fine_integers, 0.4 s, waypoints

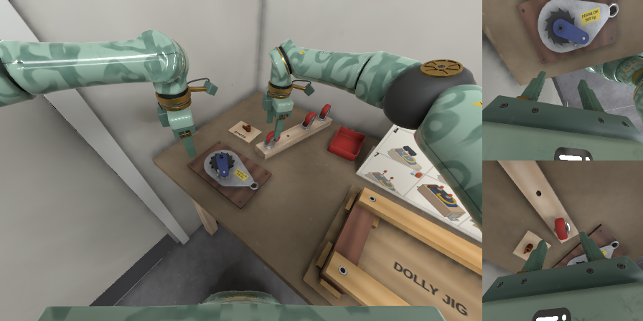R 611 -111 119, 0 0 -100, -97 -23 0, 64. L 479 140 168, 0 0 -100, -94 -34 0, 63. Base. Head 0 50. Camera 137 -1 501, 64 0 -77, 0 -100 0
61122,-11141,11865,24585,-19517,-34,6374,47933,13992,16833,25660,-18089,5,6349,0,0,0,-10,8721

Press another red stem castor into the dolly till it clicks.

61192,-11066,10616,24591,-19535,10,6374,47937,14037,16814,25656,-18083,8,6349,3,2,2,-13,8714
